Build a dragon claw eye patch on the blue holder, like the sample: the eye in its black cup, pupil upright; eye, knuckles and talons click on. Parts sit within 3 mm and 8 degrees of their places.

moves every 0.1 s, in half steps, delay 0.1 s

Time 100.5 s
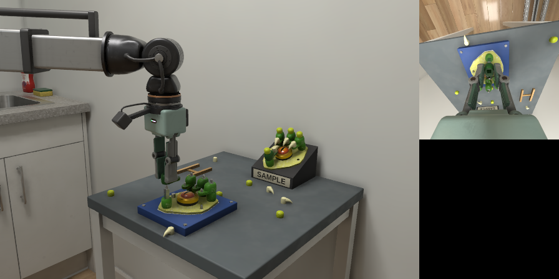C515 R480567429500600500433500574019e455509431

R500506500
R500510500
R500512500
R500514500
R500514500
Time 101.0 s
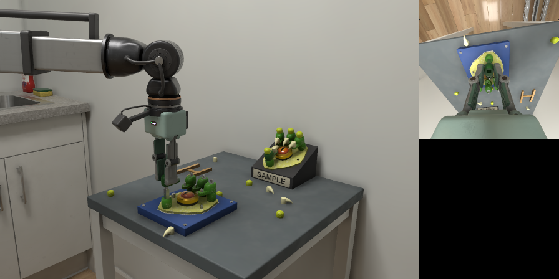C515 R480569429500600500433500574019e455511431

R500512500
R500512500
R500512500
R500514500
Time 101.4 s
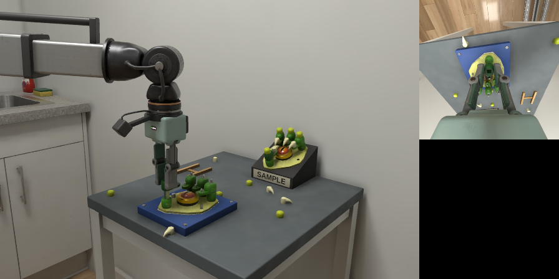C515 R480571429500600500433500574019e455513431

R500514500
R500514500
R500514500
R500514500
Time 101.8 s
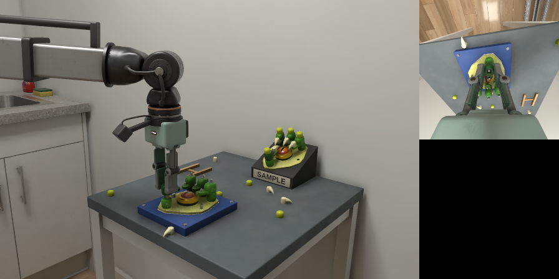C515 R480573429500600500433500574019e455515431

R500510500
R500506500
hold
hold
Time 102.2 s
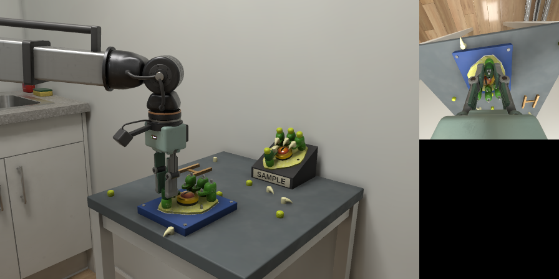C515 R480575429500600500433500574019e455516431

hold
hold
R500502500500500500510
R500502500500500500506
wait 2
R500494500
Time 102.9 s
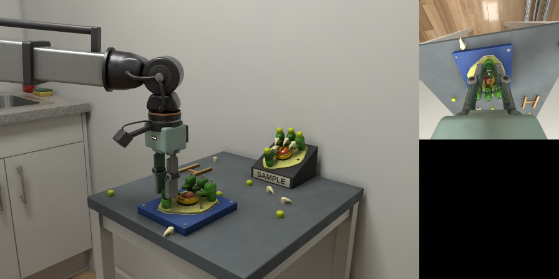C515 R480575429500600500433500574026e455516431

R502468501
R511442511
R542436540500496500500
R579452574500492500500
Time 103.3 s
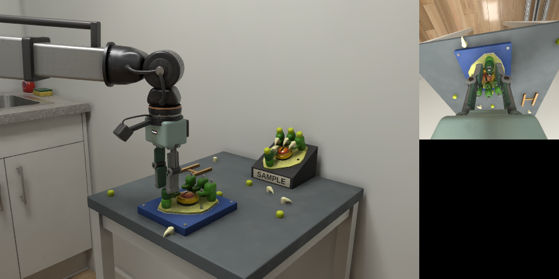C515 R481569430500600500433500574026e457510433

R605484599500488500500
R615518607500488500500
R603550598502488501500
R587572581502490501500
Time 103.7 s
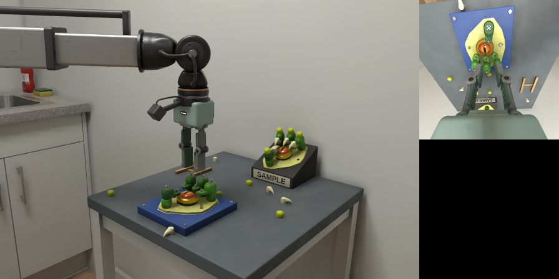C515 R498567446500600499429500570026e475511448

R555578551
R530568529
R511544511
R503520503
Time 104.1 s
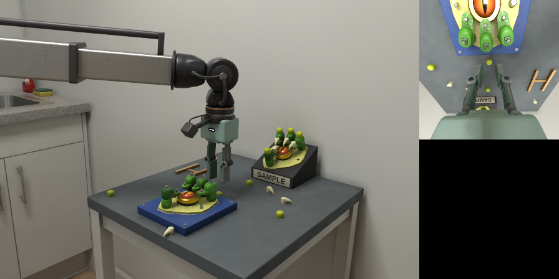C515 R507580455499600500426500567026e483521453

hold
hold
hold
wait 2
R500514500
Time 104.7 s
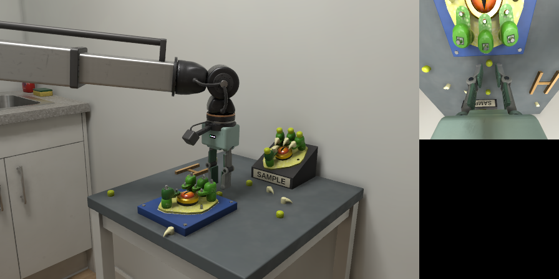C515 R508581455500600500426500567026e483522453

R500528500
R500536500
R500532500
R500520500
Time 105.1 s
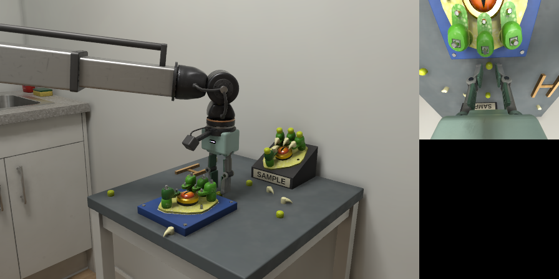C515 R508585455500600500426500567026e483526453

hold
hold
R500500500500500500482
hold
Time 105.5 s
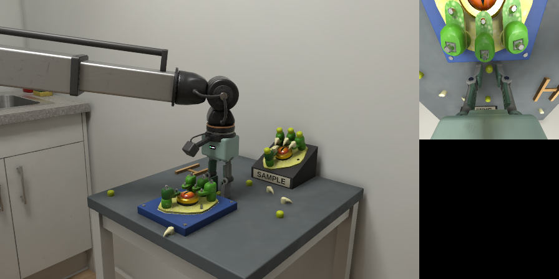C515 R508587455500600500426500567026e483527453

hold
hold
hold
hold
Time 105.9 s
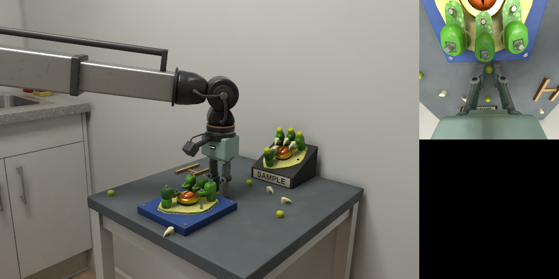C515 R508587455500600500426500567015e483527453

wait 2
R496474499
R487446495
R467414485
R447396477
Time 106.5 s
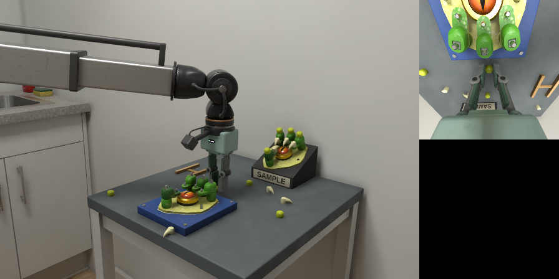C515 R506580454500600500426500567015e481520453

R431402469
R425422467
R440466472
R462504483
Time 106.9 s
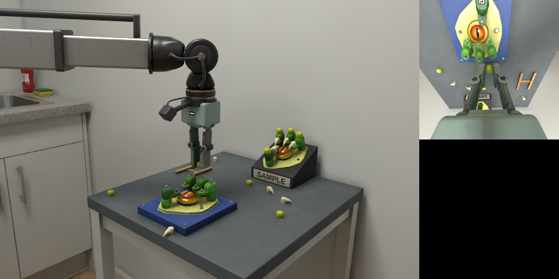C515 R494566449500600500426500567015e469508448

R482518491
hold
hold
hold
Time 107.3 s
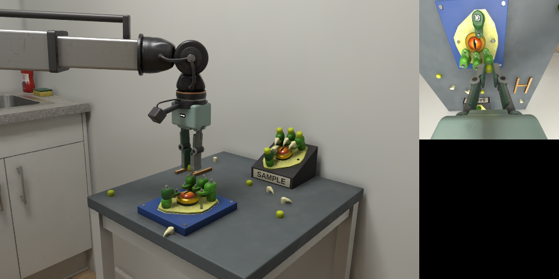C515 R492568448500600500426500567015e467510447

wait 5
R500502500
R500504500502500501500
R500506500
R500508500
R500508500
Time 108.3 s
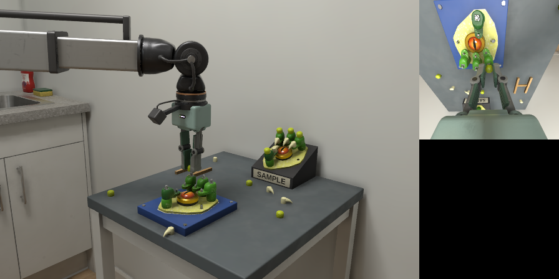C515 R491569448499600501426499567015e467511447

R500510500
R500508500
hold
hold
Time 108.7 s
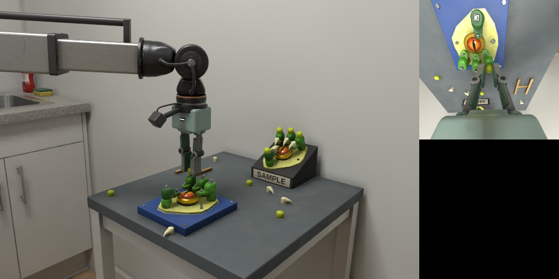C515 R492570448499600501426499567015e467512447

hold
R500506500
R500510500
R500514500
R500518500
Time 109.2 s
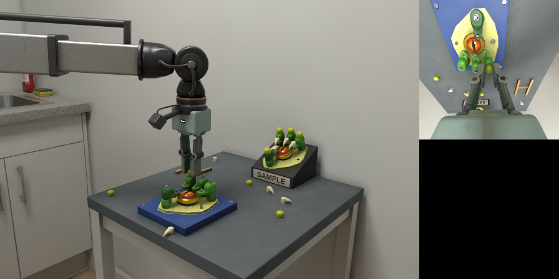C515 R491571448500600501426499567015e467513447

R500522500
R500526500
R500526500
hold
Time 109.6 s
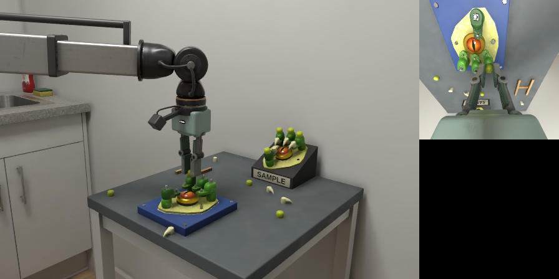C515 R492571448500600501426499567015e467513447

hold
R501512498
R501502498
R500498500
R500498500500500500510
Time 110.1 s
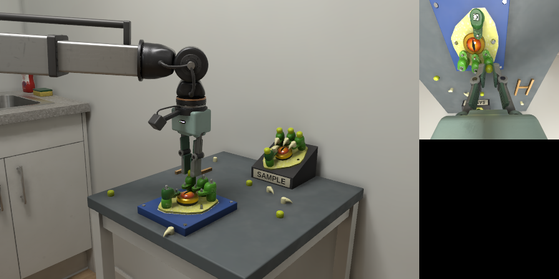C515 R492571448500600501426499567015e467513447

R500498500500500500506
hold
hold
R501496498
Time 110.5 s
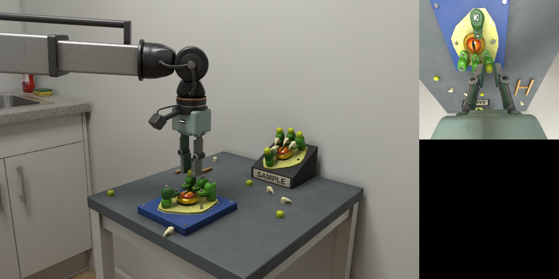C515 R492571448500600501426499567021e467513447

R503476497
R513456494498500499500
R552464482
R593488465498500499503
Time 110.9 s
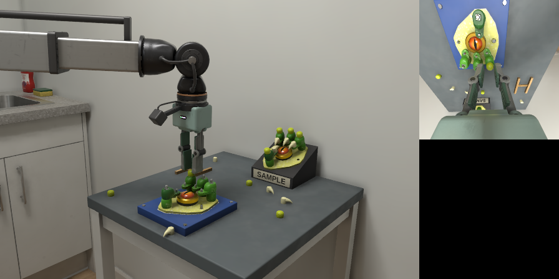C515 R493566447500600501426499567021e469508446

R625518454
R635534450500500500505
R635542450
R633546451
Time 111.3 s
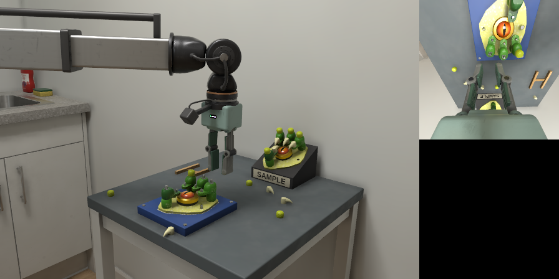C515 R513569440500600500426500567026e492512439

R623546453
R607546462
R579544473
R550540481
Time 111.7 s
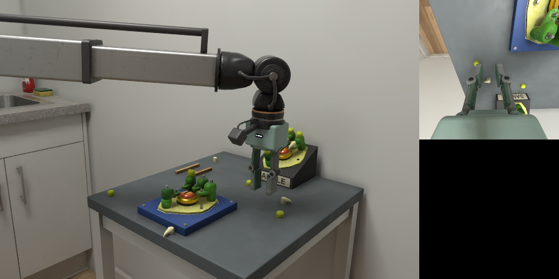C515 R534577432499600500426499567026e511519433

R526526489
hold
hold
hold
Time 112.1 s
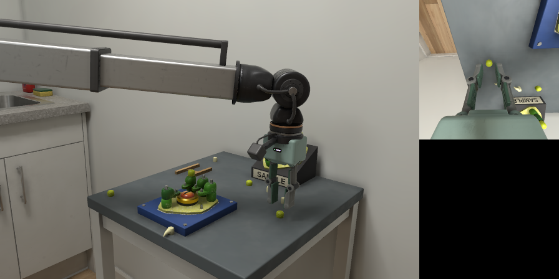C515 R539581430500600500426500567026e514522431

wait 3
R499514502
R499528502
R499536502
R500532500
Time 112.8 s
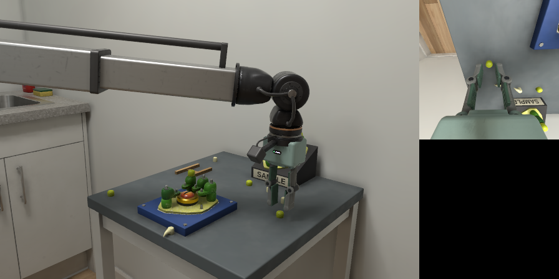C515 R539584431500600500426500567026e514525432

R500520500
R500510500
hold
R500500500500500500481
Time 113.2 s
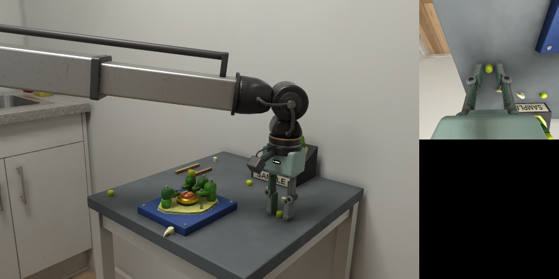C515 R539587431500600500426500567026e514528432

hold
hold
hold
hold
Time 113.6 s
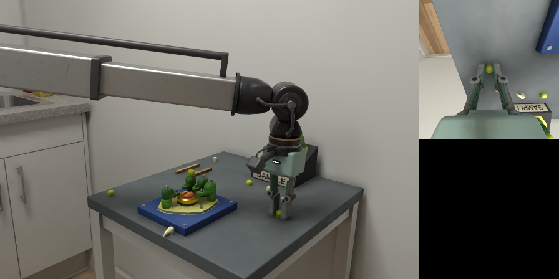C515 R539587431500600500426500567015e514527432

hold
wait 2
R489480502
R472460506500504500500
R439438513500508500500
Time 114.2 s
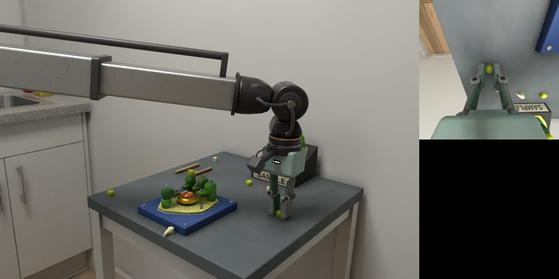C515 R538586431500600500426500567014e512525432

R409432518500512500500
R386432522500516500500
R377434525500518500500
R382444523500516500500
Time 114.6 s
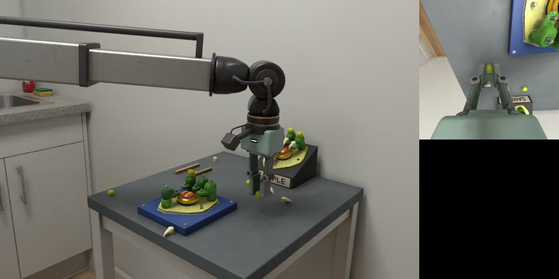C515 R522574434500600500431500573014e494514435

R395458521500514500500
R421478516499510502500
R444496512499508502500
R469504507
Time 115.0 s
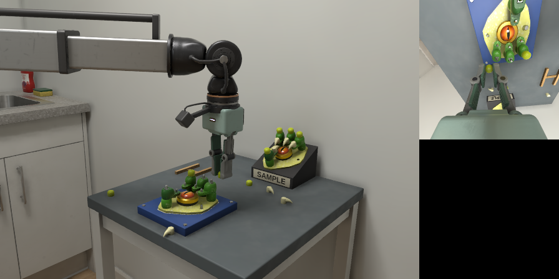C515 R505567437500600500438500578014e479510438

hold
hold
hold
hold
hold
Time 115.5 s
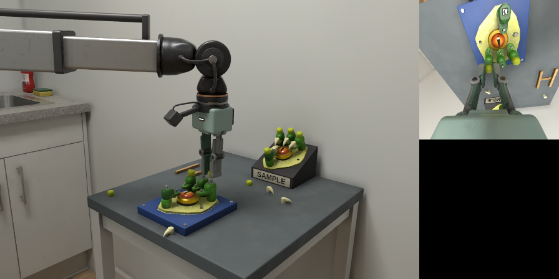C515 R503568438500600500439500579014e478510439

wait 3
R500502500
R500504500498500499500
R500506500
R500508500
R500510500
R500510500
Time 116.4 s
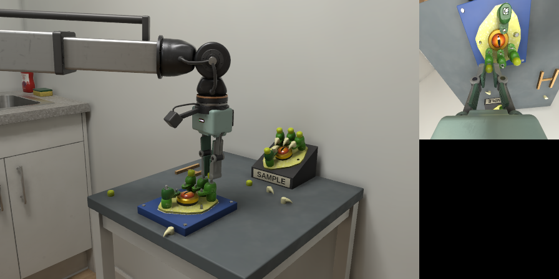C515 R503569438500600499439501579014e477511439

R500508500
hold
hold
hold
